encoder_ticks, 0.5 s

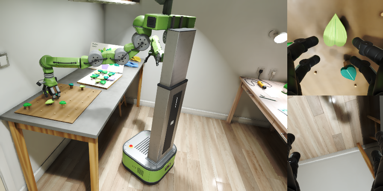R joints 35 -19 82 53 112 157 63, 410 -429 136, 0 0 -100, 97 24 0, 126, tips 18 -74 147, 18 74 147, -18 74 147, -18 -74 147. L joints 51 49 22 18 145 109 -78, 460 667 66, 0 0 -100, 99 15 0, 54, tips 18 35 146, 18 -35 146, -18 -35 146, -18 35 146. Torso joints 701. Base. Camera -708 1168 714, 53 -72 -45, -77 -63 10
2452,1835,2982,2649,3324,3838,2763,126,18,-74,147,18,74,147,-18,74,147,-18,-74,147,2629,2604,2304,2255,3698,3286,1165,54,18,35,146,18,-35,146,-18,-35,146,-18,35,146,701,0,0,2048

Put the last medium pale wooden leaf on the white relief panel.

2451,1835,2982,2649,3324,3838,2763,126,18,-74,147,18,74,147,-18,74,147,-18,-74,147,2627,2620,2257,2259,3716,3249,1190,54,18,35,146,18,-35,146,-18,-35,146,-18,35,146,701,0,0,2048
